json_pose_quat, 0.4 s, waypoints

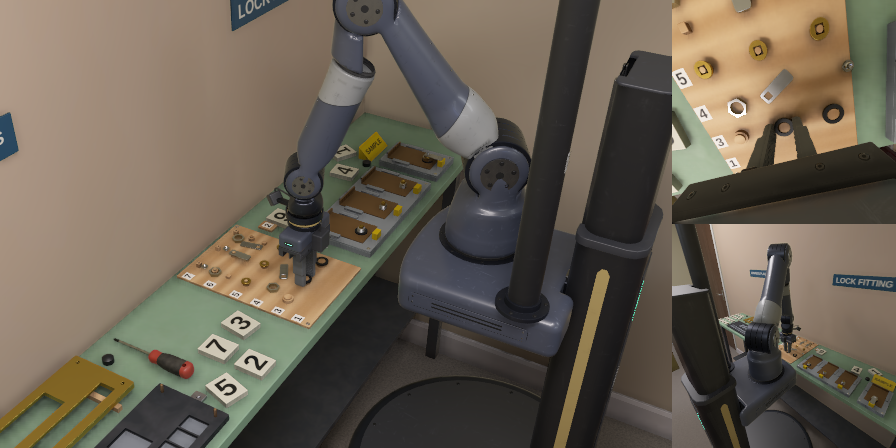R 358 145 19, -1 0 -100, -3 -100 0, 25. Base. Camera -260 1253 1008, 37 -74 -57, -89 -46 2
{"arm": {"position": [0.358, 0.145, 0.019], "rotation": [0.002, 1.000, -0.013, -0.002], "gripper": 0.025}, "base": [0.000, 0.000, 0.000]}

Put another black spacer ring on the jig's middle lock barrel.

{"arm": {"position": [0.358, 0.143, 0.032], "rotation": [0.001, 1.000, -0.014, -0.002], "gripper": 0.000}}
